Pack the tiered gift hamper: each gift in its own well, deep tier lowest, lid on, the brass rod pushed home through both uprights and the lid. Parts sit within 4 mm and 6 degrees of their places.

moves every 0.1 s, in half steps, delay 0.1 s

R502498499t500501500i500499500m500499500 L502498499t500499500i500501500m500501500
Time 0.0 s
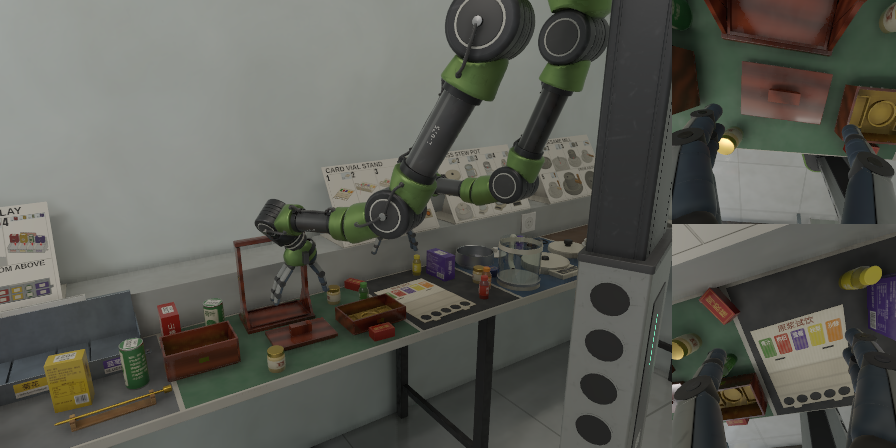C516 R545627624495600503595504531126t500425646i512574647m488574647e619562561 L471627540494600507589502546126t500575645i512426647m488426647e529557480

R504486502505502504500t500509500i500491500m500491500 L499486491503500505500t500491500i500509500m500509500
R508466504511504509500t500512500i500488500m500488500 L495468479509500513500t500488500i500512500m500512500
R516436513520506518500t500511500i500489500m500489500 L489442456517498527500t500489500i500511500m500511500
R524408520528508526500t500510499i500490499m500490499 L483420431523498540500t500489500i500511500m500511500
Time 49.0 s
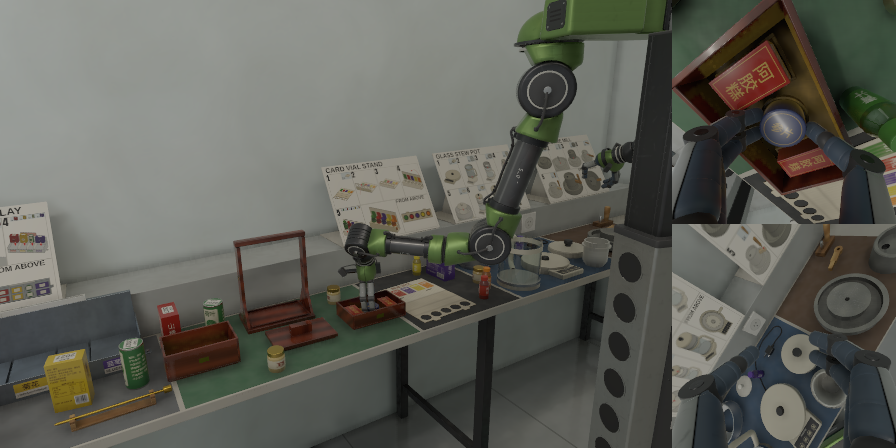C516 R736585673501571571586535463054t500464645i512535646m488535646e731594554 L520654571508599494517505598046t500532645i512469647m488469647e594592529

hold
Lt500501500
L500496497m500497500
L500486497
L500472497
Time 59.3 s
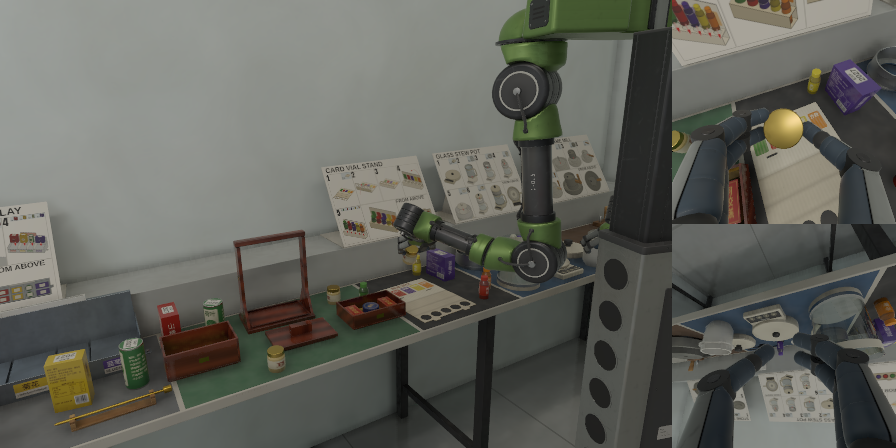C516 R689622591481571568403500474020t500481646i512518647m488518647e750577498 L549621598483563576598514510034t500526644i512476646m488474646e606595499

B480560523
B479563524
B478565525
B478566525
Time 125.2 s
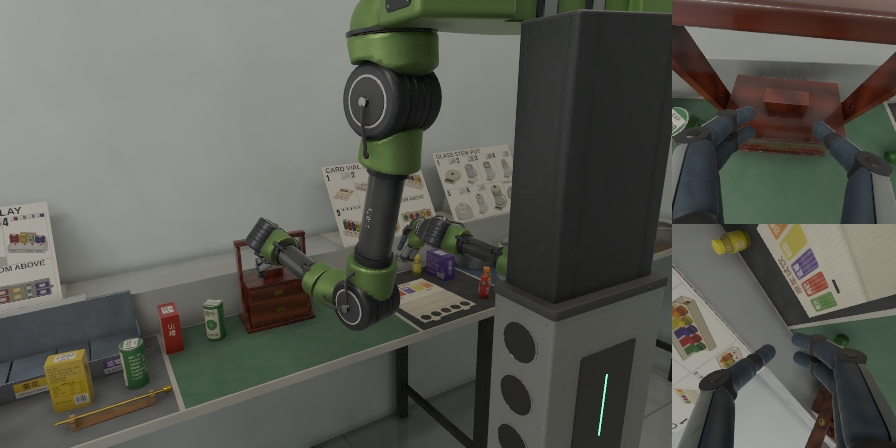C516 R547621599463571560490561422018t500482646i512517647m488517647e624596487 L451618561467568566591504541054t500536646i512465647m488465647e512594454

L412494420485510545500t500487500i500512500m500512500
L395500417480514548500t500487500i500513500m500513500
L386504419477518551500t500488500i500512500m500513500
L384508418473522548500t500494498i500505499m500505499
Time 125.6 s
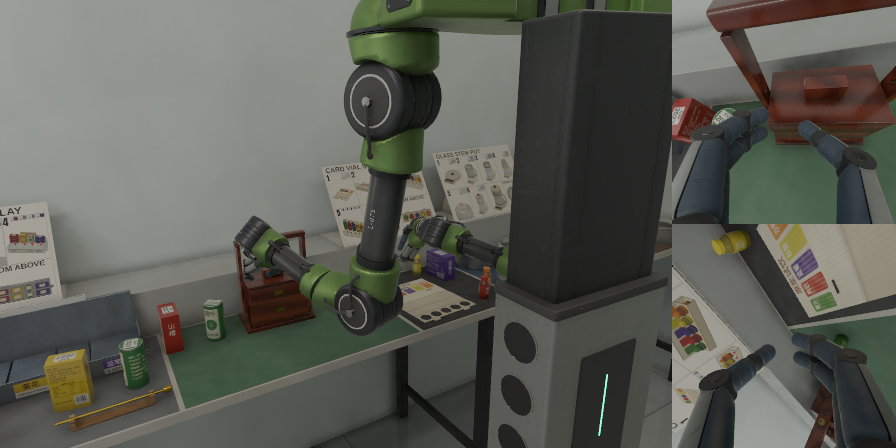C516 R547621599462571560490561422018t500482646i512517647m488517647e624596487 L438617549456564563590528534025t500521646i512479647m488479647e510594452

L384512415470524548500t500496500i500503500m500503500
L386512414468526545500t500494498i500505498m500505498
L389516409464528543500t500487496i500510497m500510497
L394518406462530539500t500498499i500502499m500502499
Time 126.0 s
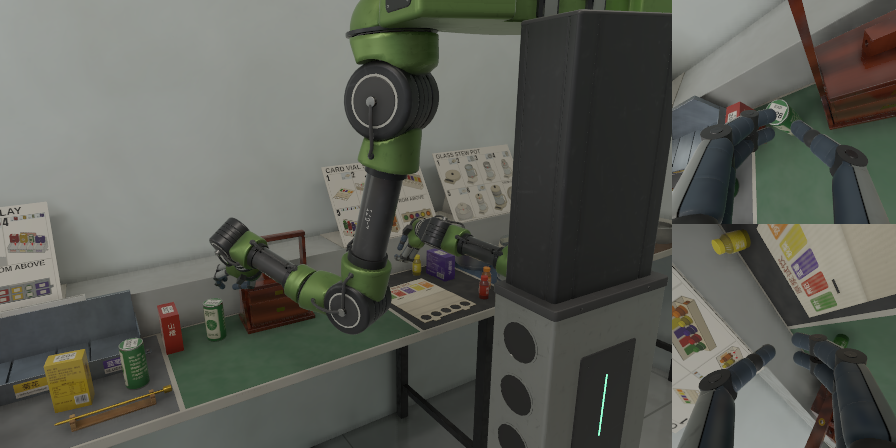C516 R547621599462571560490561422018t500482646i512517647m488517647e624596487 L420619535448562559582554516011t500514645i512485646m488485646e504593454

L398522401460534533500t500504501i500498501m500499501
L403524397459536529500t500507503i500496502
L408526391457536523500
L416528385457538518500
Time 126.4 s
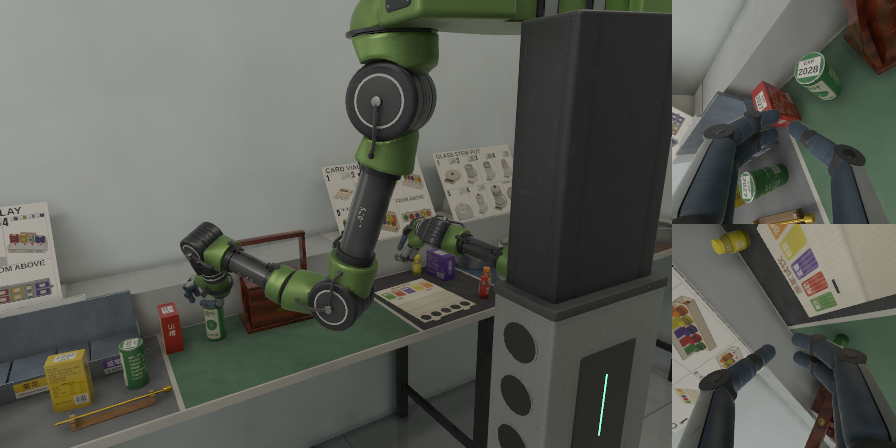C516 R546621599463571560490561422018t500482646i512517647m488517647e624596487 L404622519448564556572569488011t500515645i512486646m488486646e496591454

L423528381455538512500
L431530378454540508500
L438534375454540501500
L447536373455540495500
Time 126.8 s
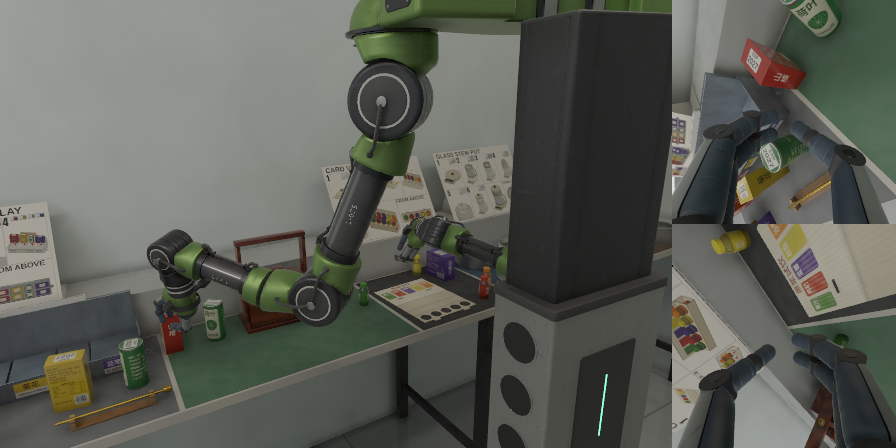C516 R546621599463571560490561422018t500482646i512517647m488517647e624596487 L392628500455574550561566457013t500515646i512485647m488486646e486587453

L453540371456540490500
L462542373458540486500
L468550388460538482500
L474554411466532480500
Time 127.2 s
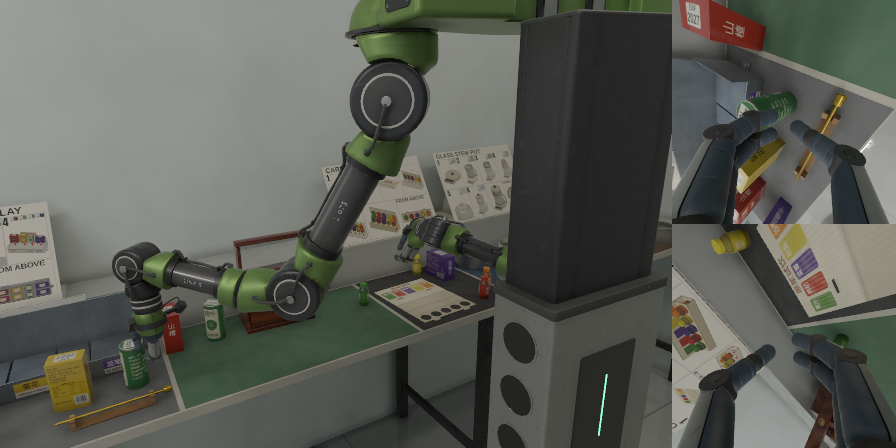C516 R546621599463571560490561422018t500482646i512517647m488517647e624596487 L385635480470587540552550431013t500515646i512485647m488486646e476582452

L479558446474524484500
L484554477483516490500
L489538495
hold
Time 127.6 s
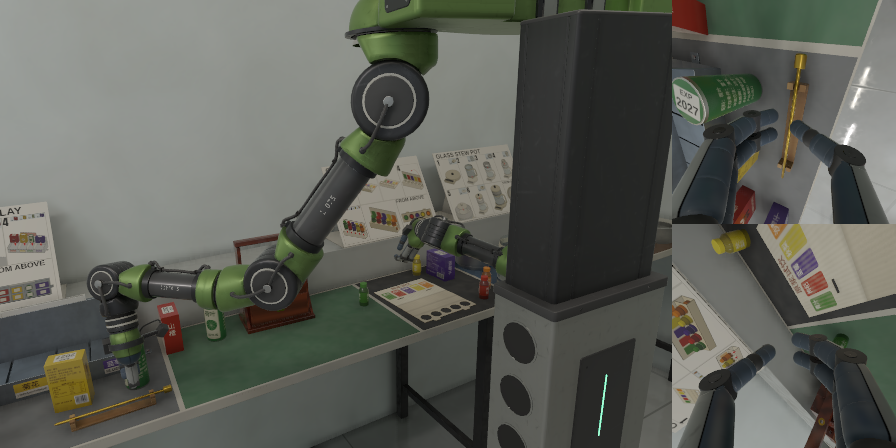C516 R546621599463571560490561422018t500482646i512517647m488517647e624596487 L382644471483593531546536419013t500515646i512485647m488486646e467577452

hold
hold
hold
hold
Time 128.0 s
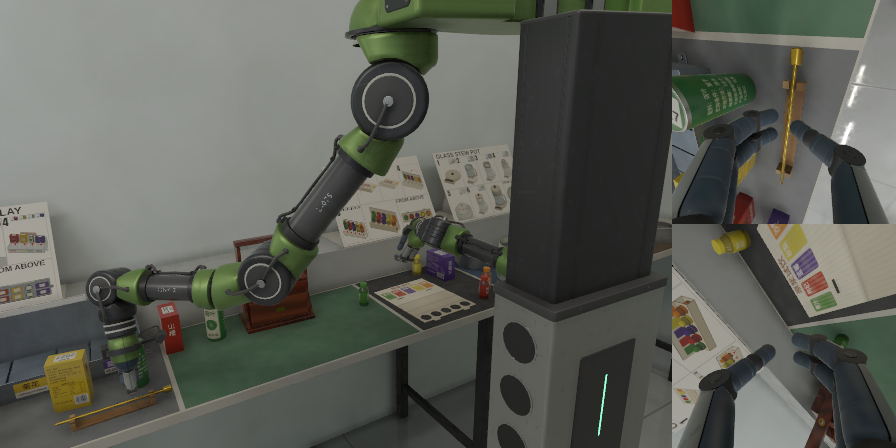C516 R546621599463571560490561422018t500482646i512517647m488517647e624596487 L381646471483594530545535418013t500515646i512485647m488486646e467576453

L501512502
L501528504
L500540507499500498500
L500546507
L499542506
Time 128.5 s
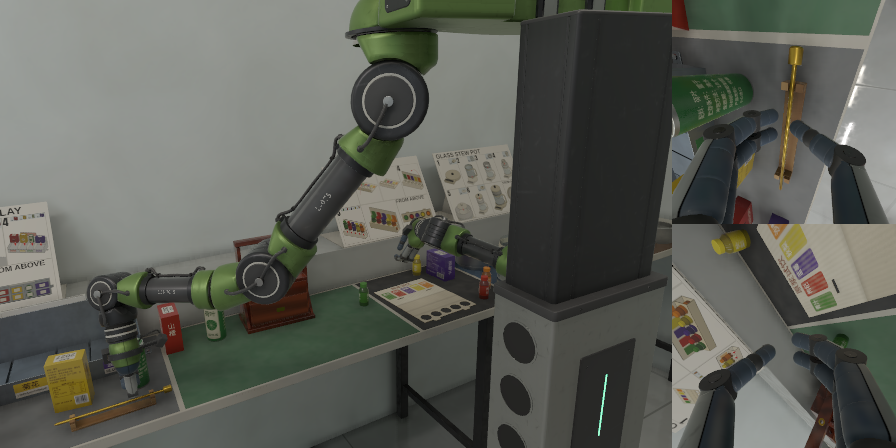C516 R546621599463571560490561422018t500482646i512517647m488517647e624596487 L381650472484594530545534418013t500515646i512485647m488486646e465575454

L501534504
L501520502
hold
hold
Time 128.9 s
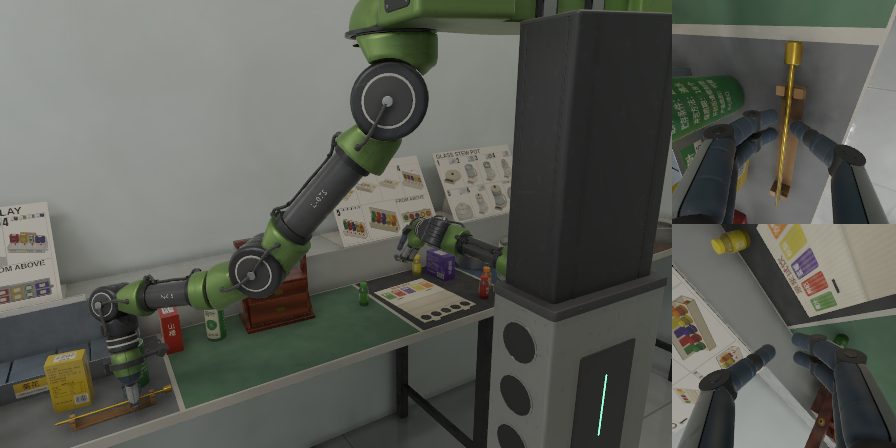C516 R546621599463571560490561422018t500482646i512517647m488517647e624596487 L380656473484594530545534418013t500515646i512485647m488486646e463573454

hold
hold
Lt500495500i500504500m500503500
Lt500494500i500505500m500504500
Lt500494500i500505500m500504500
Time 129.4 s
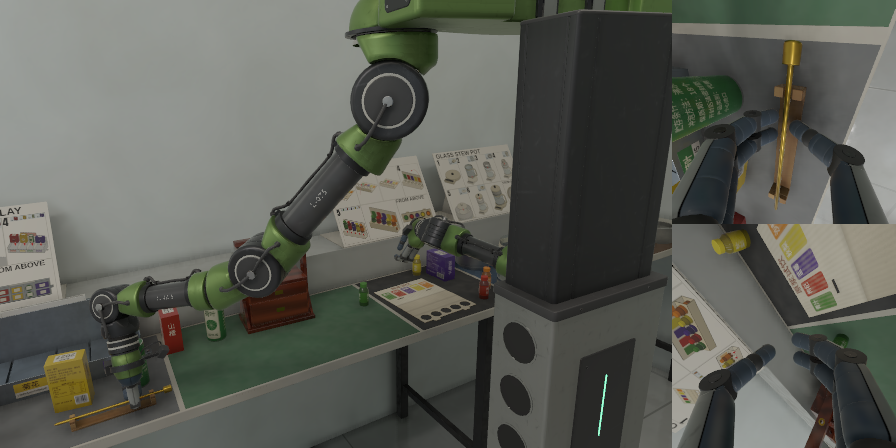C516 R546621599463571560490561422018t500482646i512517647m488517647e624596487 L380656473484594530545534418007t500512646i512488647m488488646e463573454

Lt500494500i500505500m500504500
Lt500499500i500503500m500505500
Lt500497498i500502499m500501499
Lt500494496i500504497m500503498
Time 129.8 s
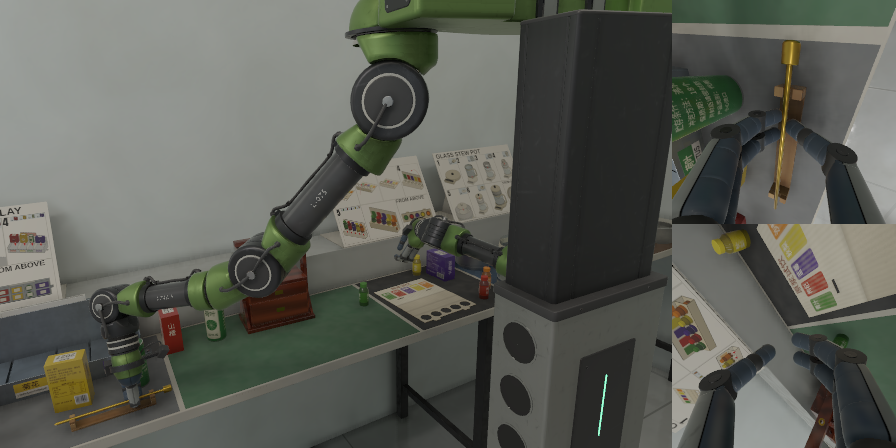C516 R546621599463571560490561422018t500482646i512517647m488517647e624596487 L380656473484594530545534418003t500510646i512490647m488490647e463573454

Lt500492496i500505497m500504498
hold
L502490499
L502484499t500494498
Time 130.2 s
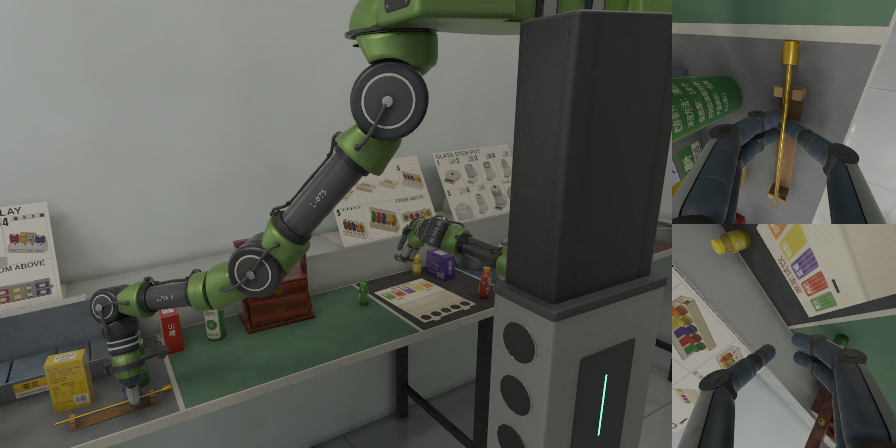C516 R546621599463571560490561422018t500482646i512517647m488517647e624596487 L380656473484594530545534418002t500509645i512490646m488490646e463573454

L502478499
L502476499
hold
L504488499
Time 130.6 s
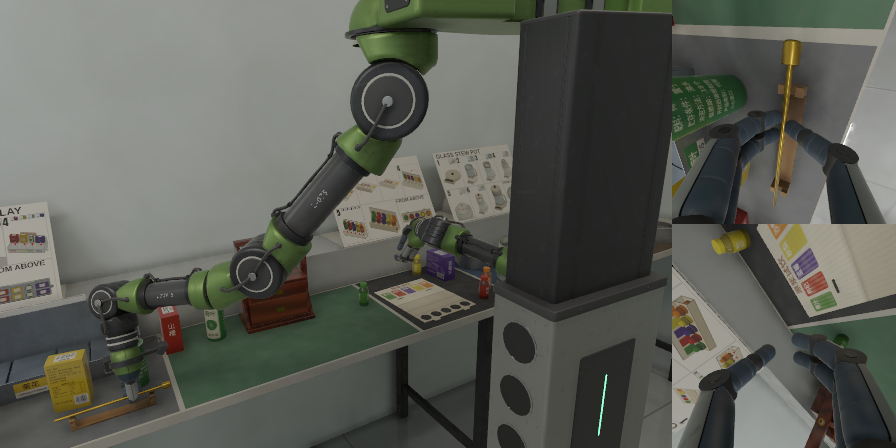C516 R546621599463571560490561422018t500482646i512517647m488517647e624596487 L380653473484594530545534418002t500509645i512490646m488490647e464574454

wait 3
L502496499
hold
hold
L502496499
Lm500505498
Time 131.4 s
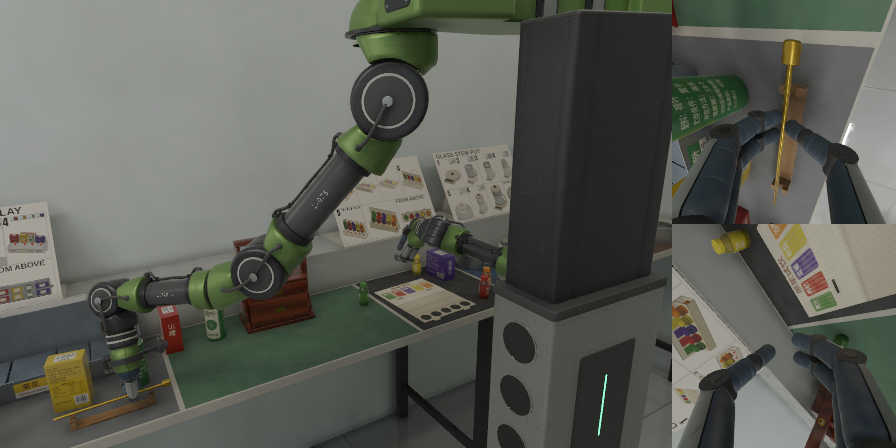C516 R546621599463571560490561422018t500482646i512517647m488517647e624596487 L380653473484594530545534418002t500509645i512490646m488490647e464574454

hold
hold
L502484499
L503470498501498502500
L507462495502496510500
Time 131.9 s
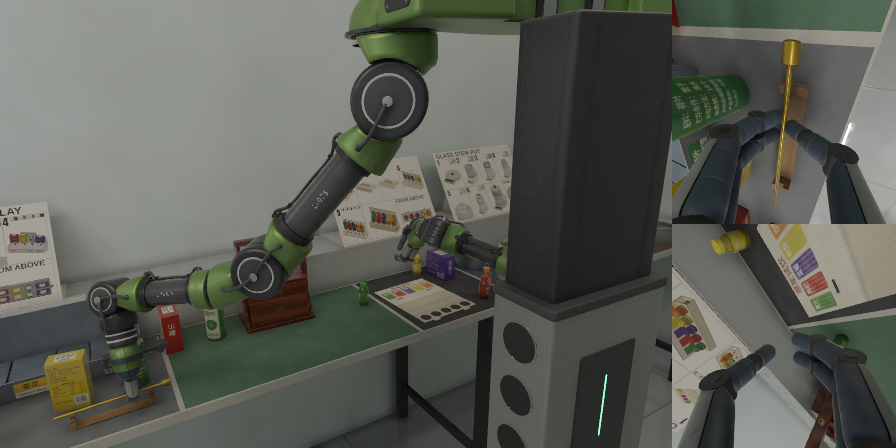C516 R546621599463571560490561422018t500482646i512517647m488517647e624596487 L380651473484594530546534418002t500509645i512490646m488490646e464574454

L512458489504494519500
L521452485506492530500
L531442481509490537500
L548432485513488542500
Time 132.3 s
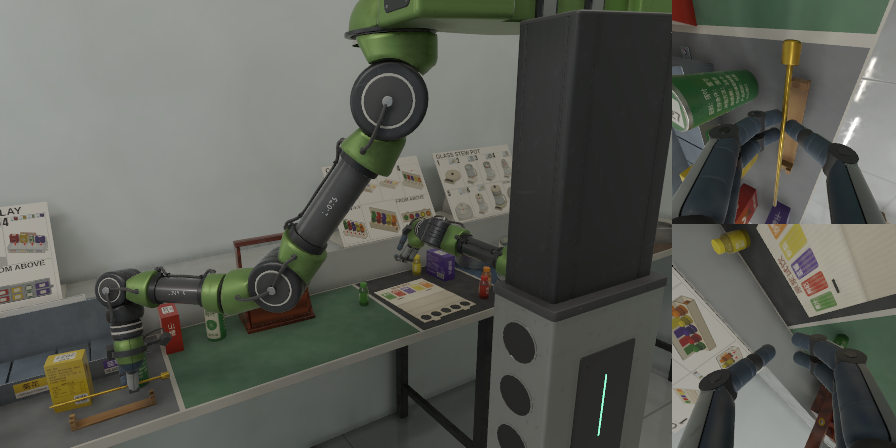C516 R546621599463571560490561422018t500482646i512517647m488517647e624596487 L382644471470590531544542420002t500509645i512490646m488490646e476582451

L565424491514486544500
L580422502513488540500
L589424515514490534500
L593432527515494528500
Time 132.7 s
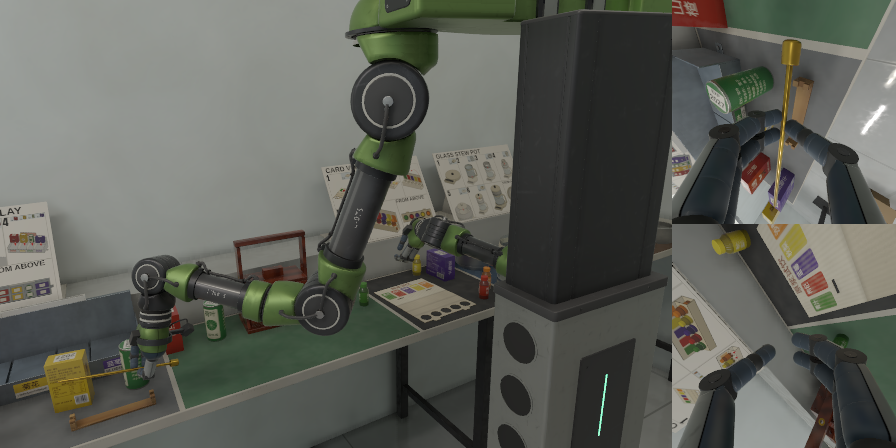C516 R547621599463571560490561422018t500482646i512517647m488517647e624596487 L392633471449579534538556426002t500509645i512490646m488490646e497592447

L596440535515496524500
L597448544514500520500
L597452547513502515500
L597458551514504512500
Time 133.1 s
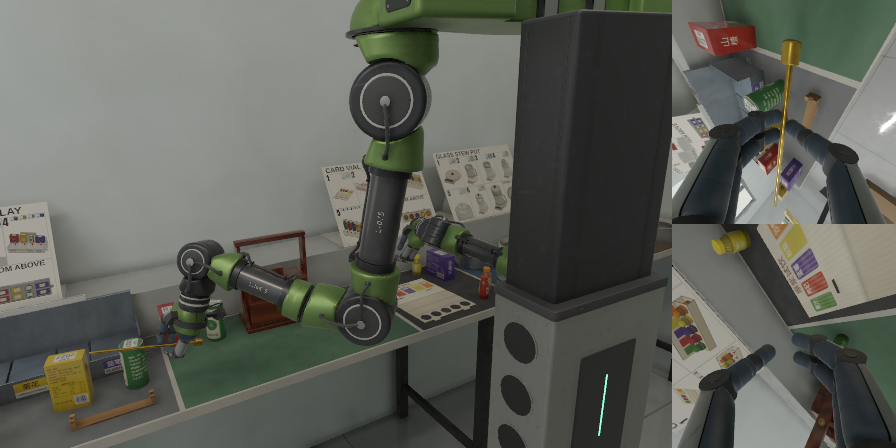C516 R546621599463571560490561422018t500482646i512517647m488517647e624596487 L406624478440570538532565431002t500509645i512490646m488490646e514595445

L597462554514506510500i500505499m500506498
L596466557513508508500
L596468560513510505500
L594472561512510504500
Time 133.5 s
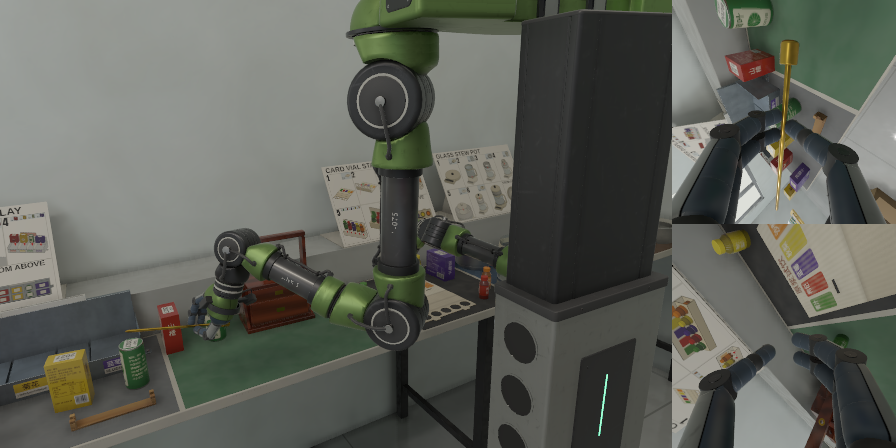C516 R547621599463571560490561422018t500482646i512517647m488517647e624596487 L421618488438564545526571434002t500509645i512490647m488491646e526595440

L593474562511512502500
L594476564511514502500
L592478565512514499500
L592480567512516499500
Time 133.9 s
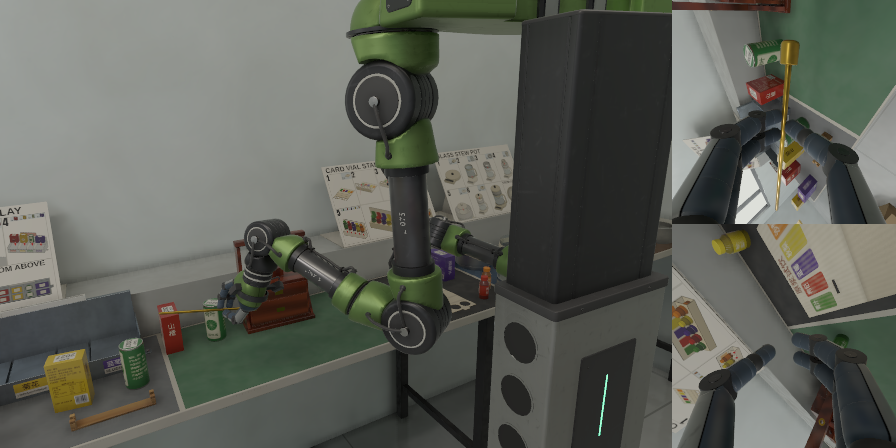C516 R547621599463571560490561422018t500482646i512517647m488517647e624596487 L435615498440561552521575437002t500509646i512490647m488491646e533595435

L590482569512518499500
L590484569510518498500
L588484570510518498500
L588486570511518495500
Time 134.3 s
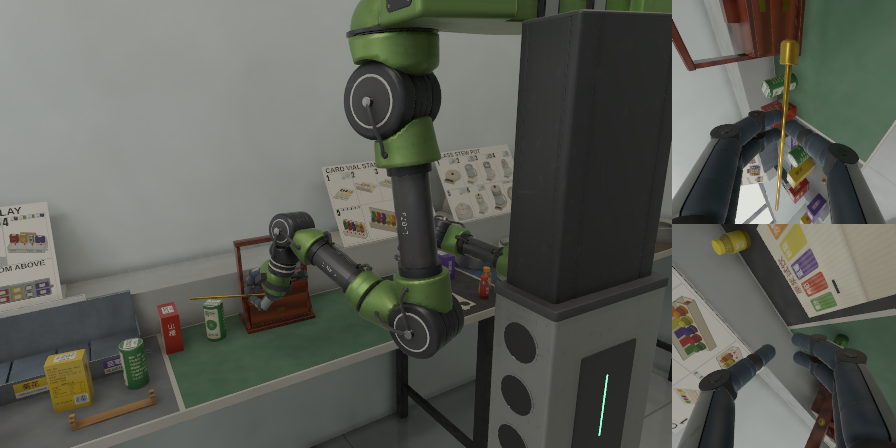C516 R547621599463571560490561422018t500482646i512517647m488517647e624596487 L449612510445558560516578440002t500509646i512490647m488491646e535594430

L587488571511520495500
L588488573511520495500
L586490574509520496500
L587492575509518496500
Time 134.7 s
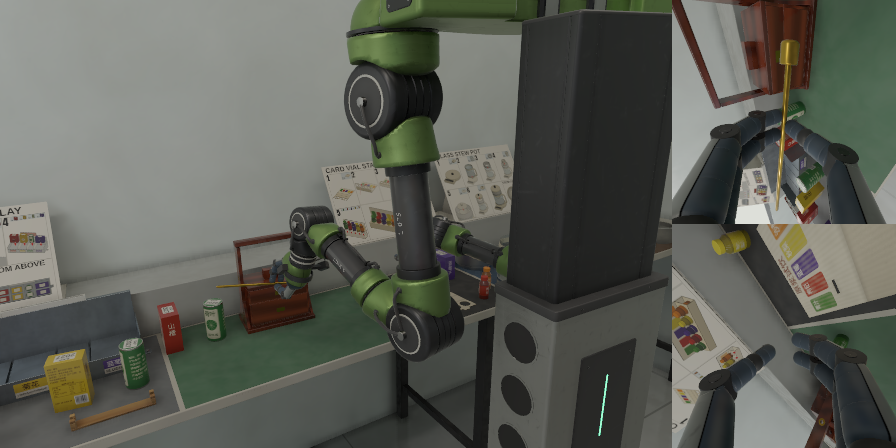C516 R547621599463571560490561422018t500482646i512517647m488517647e624596487 L462610522453556568512581443002t500509646i512490647m488491646e533594428

L585494575508518494500
L584494578509516491500
L584494578509516491500
L583496579509516491500
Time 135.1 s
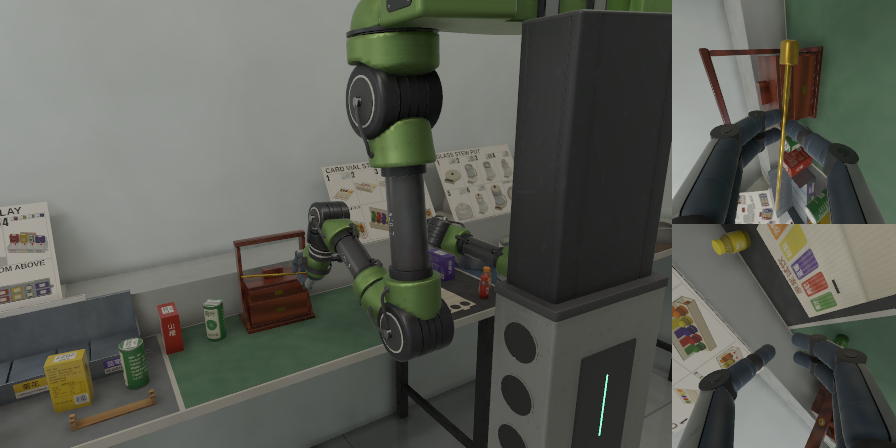C516 R547621599463571560490561422018t500482646i512517647m488517647e624596487 L475609535461554575510583445002t500509646i512490647m488491646e528595430

L583498579507514493500
L581498580506512491500
L579500581504512492500
L579500584503510490500
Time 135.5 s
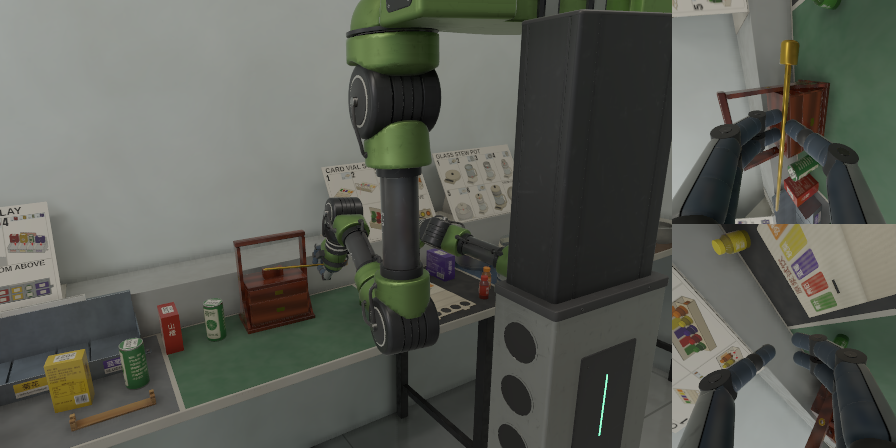C516 R547621599463571560490561422018t500482646i512517647m488517647e624596487 L488609549468553579510584447002t500509646i512490647m488491646e524595436

L577504585503508490500
L576504586503506490500
L574506587500506490500
L572508589499504491500
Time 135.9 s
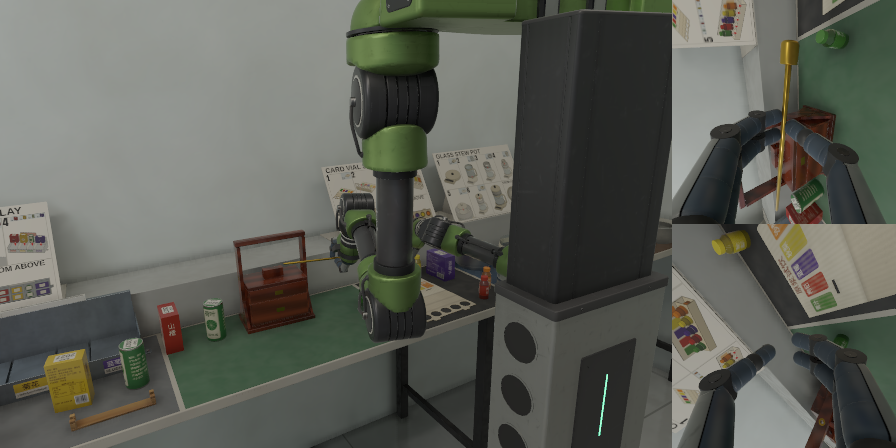C516 R547621599463571560490561422018t500482646i512517647m488517647e624596487 L499610563474553581512585448002t500509646i512490647m488491646e522595447

L569510591496502491500
L565514592495500489500
L560516595493498490500
L554520597489496491500
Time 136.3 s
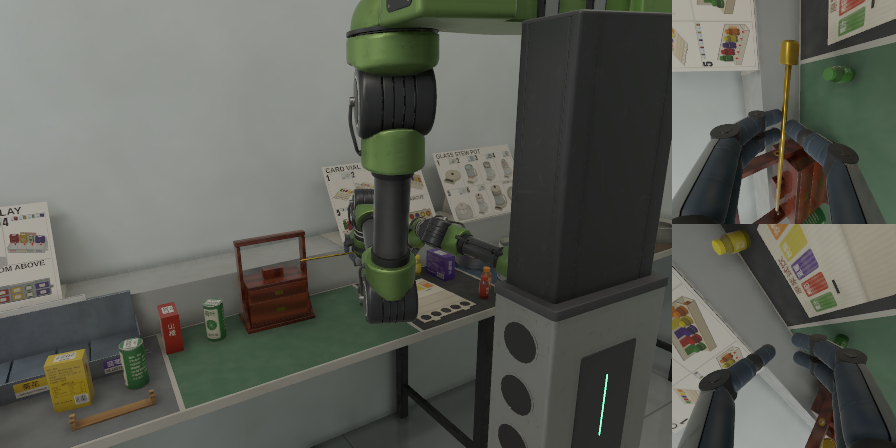C516 R547621599463571560490561422018t500482646i512517647m488517647e624596487 L509613578477556579517583446002t500509646i512490647m488491646e522594461

L545522595487494492500
L530516570
L518508539
hold
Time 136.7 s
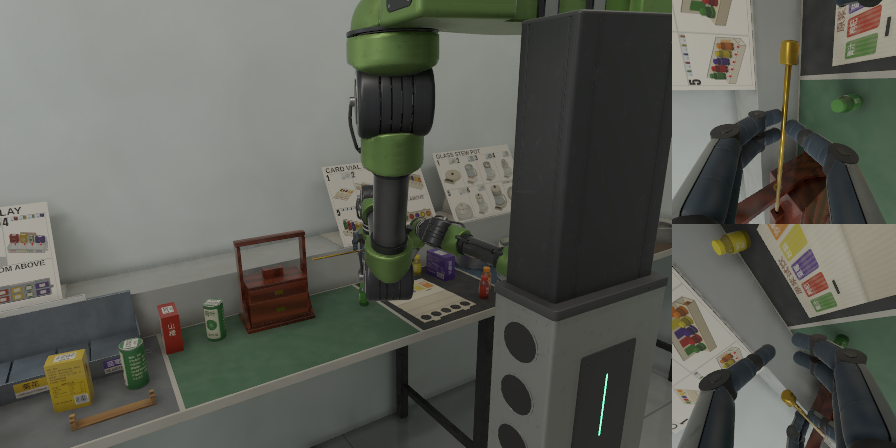C516 R547622599463571560490561422018t500482646i512517647m488517647e624596487 L514616591476562575521579442002t500509646i512490647m488491646e523590475

L503500500499500498500
hold
L499498498
L498500504
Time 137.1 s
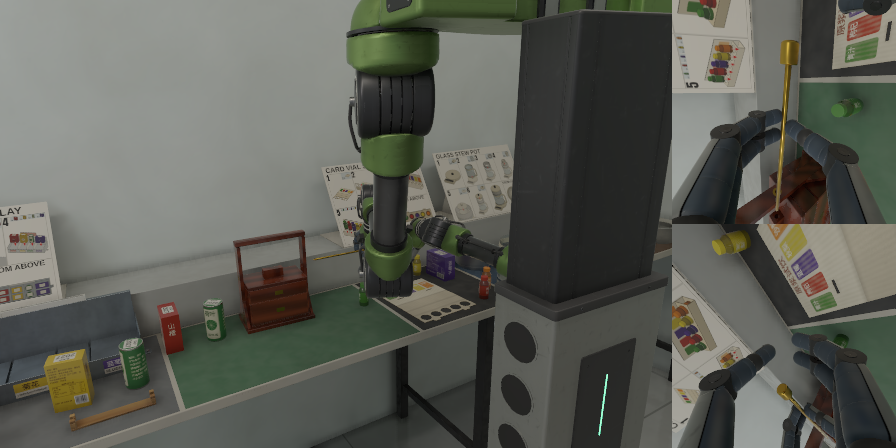C516 R547621599462571560490561422018t500482646i512517647m488517647e624596487 L515616591477562575521578442002t500509646i512490647m488491646e523589476

L494514529492496499500
L489530554483490497500
L479538561478484496500
L474536553478484496500
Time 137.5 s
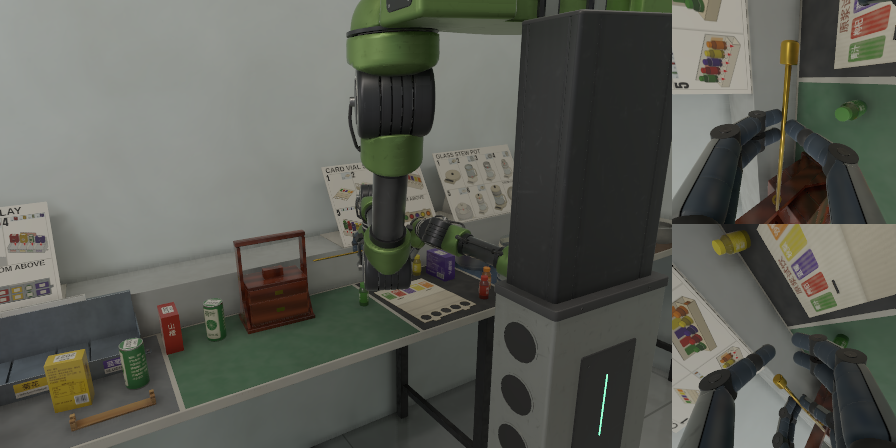C516 R547621599463571560490561422018t500482646i512517647m488517647e624596487 L513620598475567570525574438002t500509646i512490647m488491646e523585485

L476524532484488499500
hold
Lt500495498i500506497m500505497
hold
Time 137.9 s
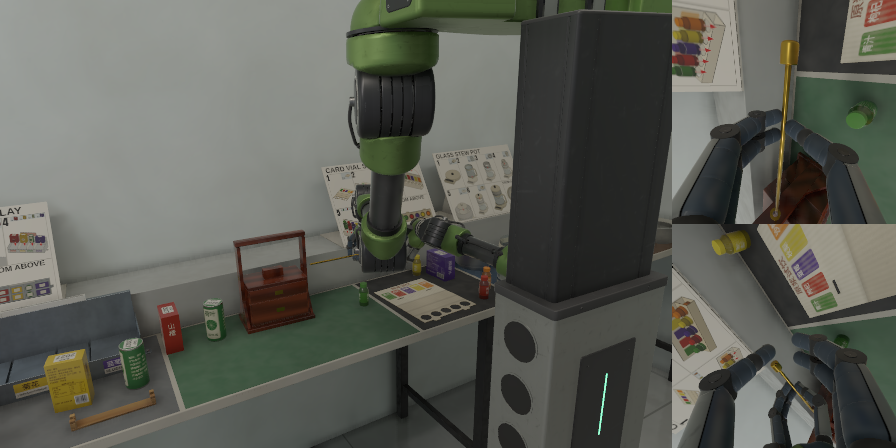C516 R547621599462571560490561422018t500482646i512517647m488517647e624596487 L510624602472572563529569434002t500509646i512490647m488491646e522581492

hold
hold
L500498500
hold
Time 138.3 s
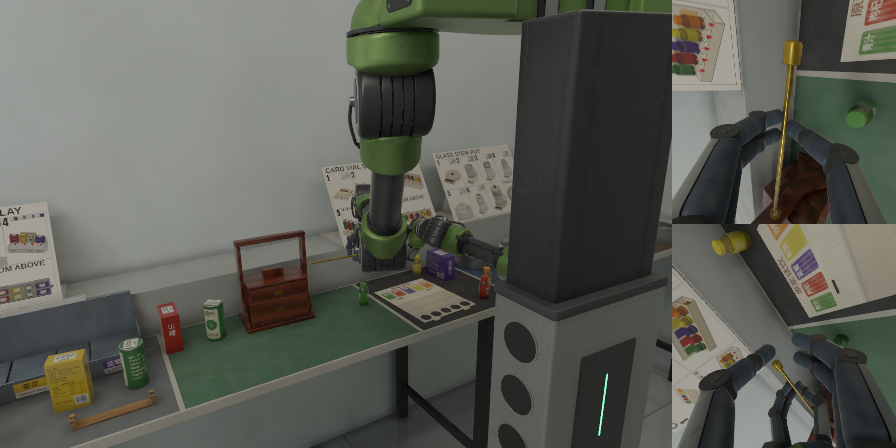C516 R547621599462571560490561422018t500482646i512517647m488517647e624596487 L510624602472572563529569434002t500510646i512491646m488491645e522581492

L498498497
L490498493500500497500
L486498490
L483498490
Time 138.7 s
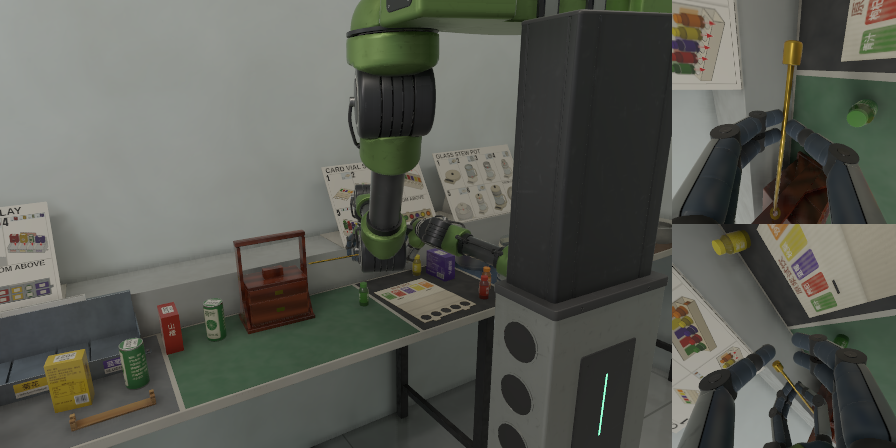C516 R547621599462571560490561422018t500482646i512517647m488517647e624596487 L508624601472572563529569434002t500510646i512491646m488491645e521582491

L483498490
L484498492
L484498492502498499500t500494498i500504499m500504499
L484498492
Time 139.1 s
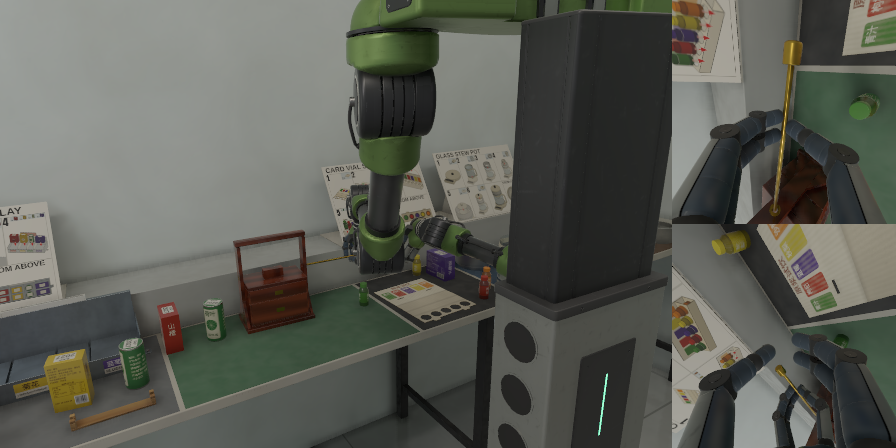C516 R547621599462571560490561422018t500482646i512517647m488517647e624596487 L506624600473572564530569434002t500510646i512491646m488491645e520582490

L487498492
L491498494500500500500
L497498495
hold
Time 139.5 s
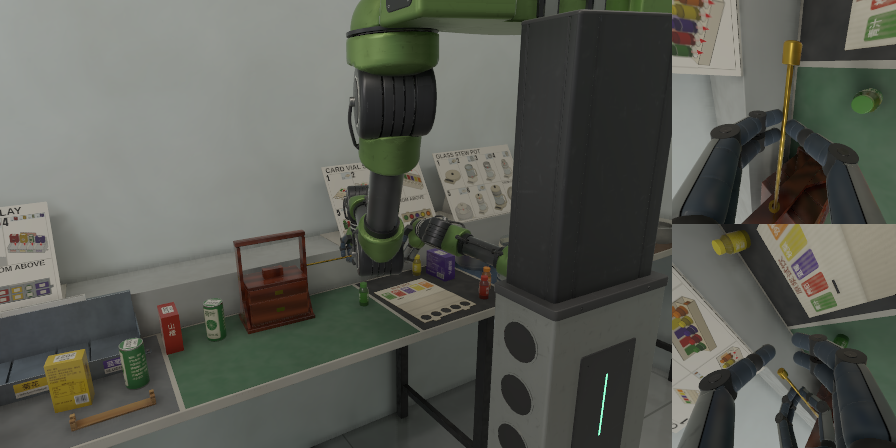C516 R547621599462571560490561422018t500482646i512517647m488517647e624596487 L504624599473572564530569435002t500510646i512491647m488491646e520583490

hold
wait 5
L486500490
L471498486
L456498480
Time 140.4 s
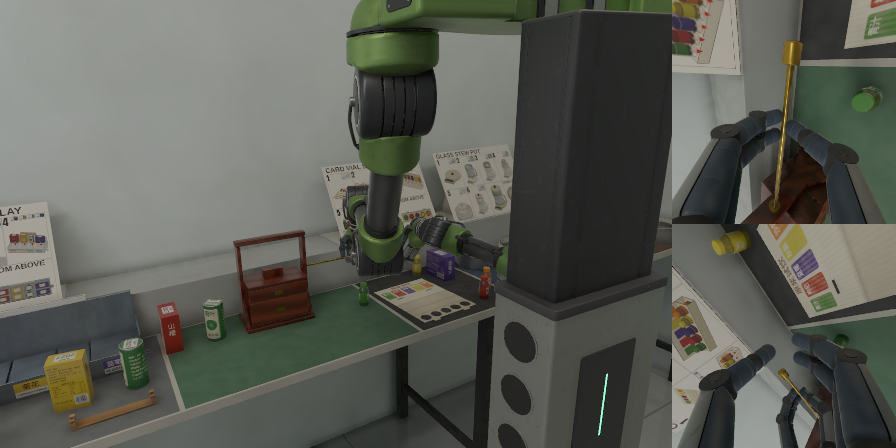C516 R547621599462571560490561422018t500482646i512517647m488517647e624596487 L503624599473572564530569434002t500510646i512491647m488491646e519583489

L449498477
L447500474
L448498475501500502500
L455498478
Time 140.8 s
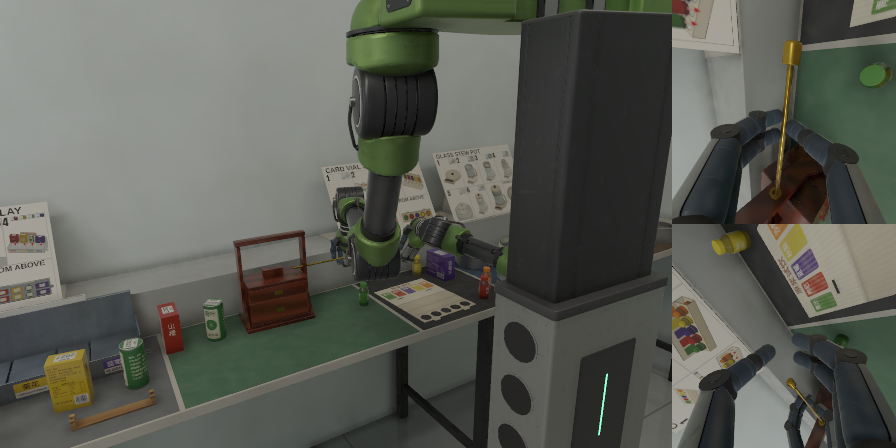C516 R547621599462571560490561422018t500482646i512517647m488517647e624596487 L495624595473572564530569435002t500510646i512491647m488491646e517584486

L461498483
L467498484
L470498485
L470498485
